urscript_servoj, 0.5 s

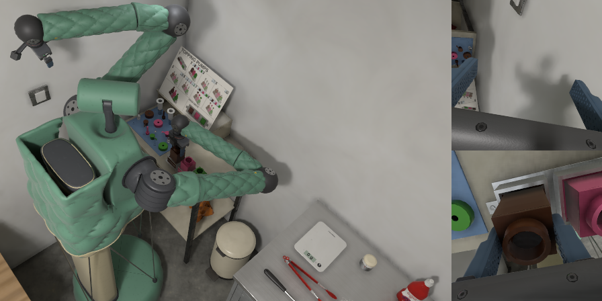R joints 71 22 -94 127 -111 92 -76, 473 79 109, 0 0 -100, 1 -100 0, 56. L joints 134 -14 9 137 -149 -96 -158, 8 363 749, 23 51 -83, -12 86 50, 110. Torso joints 757. Base. Camera -418 -879 1713, 52 38 -76, 72 -68 15
servoj([1.2410, 0.3878, -1.6343, 2.2081, -1.9365, 1.6037, -1.3308]) # right
rq_move(126) # right
servoj([2.3315, -0.2413, 0.1607, 2.3915, -2.5937, -1.6681, -2.7637]) # left
rq_move(0) # left
set_torso([0.757])
set_base([0.000, 0.000, 0.0000])

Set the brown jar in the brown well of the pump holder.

servoj([1.2226, 0.3899, -1.6540, 2.1939, -1.9659, 1.5852, -1.3408]) # right
rq_move(101) # right
set_base([0.000, 0.000, 0.0003])
